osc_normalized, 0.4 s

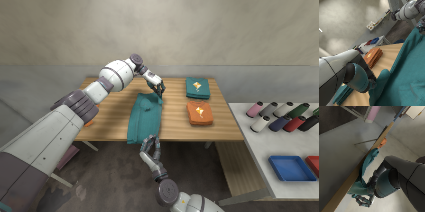R 505 24 55, 96 -26 1, 26 96 -6, 0, tips 21 48 154, 31 61 154, 6 61 155. L 826 1 99, -1 -30 -95, 48 83 -27, 0, tips 20 -47 154, 28 -64 155, 6 -58 153. Base. Head 0 48. Camera 190 0 671, 67 0 -74, 0 -100 0

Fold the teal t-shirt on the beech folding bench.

[0.000, 0.066, -0.020, -0.383, -0.013, -0.012, 1.00, 0.000, 0.000, 0.000, 0.000, 0.000, 0.000, 0.000, 0.000, 0.000, -0.001, 0.128, -0.033, -0.118, -0.006, -0.004, 1.00, 0.000, 0.000, 0.000, 0.000, 0.000, 0.000, 0.000, 0.000, 0.000, 0.000, 0.000, 0.000, 0.000, 0.000]
